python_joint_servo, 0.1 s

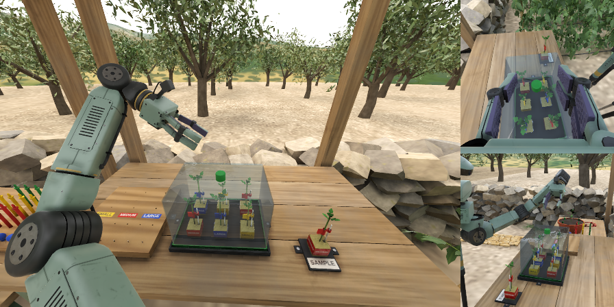R joints -38 98 46 70 34 111 50, 655 -91 324, -43 -72 -54, -86 51 0, 62. Torso joints 607. Base. Camera 241 -32 478, 83 -32 -46, -35 -94 0
arm.servo_j([-0.661, 1.707, 0.799, 1.230, 0.597, 1.937, 0.875])
arm.gripper.move(0.062)
torso.move(0.607)
base.move(0.000, 0.000, 0.000)

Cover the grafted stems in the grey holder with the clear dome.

arm.servo_j([-0.665, 1.741, 0.821, 1.184, 0.572, 1.950, 0.900])
